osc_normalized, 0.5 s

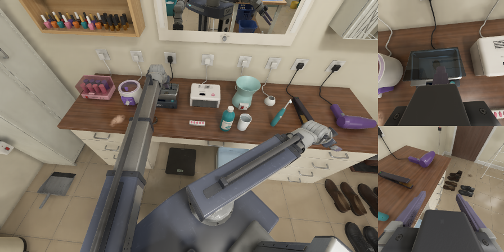R -113 -750 210, -36 -73 -59, -90 44 0, 80. L 707 -438 151, 39 -39 -83, -71 -71 0, 0. Camera 16 -49 802, 45 -37 -81, -64 -77 0

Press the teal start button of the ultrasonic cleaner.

[0.000, 0.000, 0.000, 0.000, 0.000, 0.000, -1.00, -0.007, 0.010, -0.118, 0.198, 0.194, 0.002, 1.00]
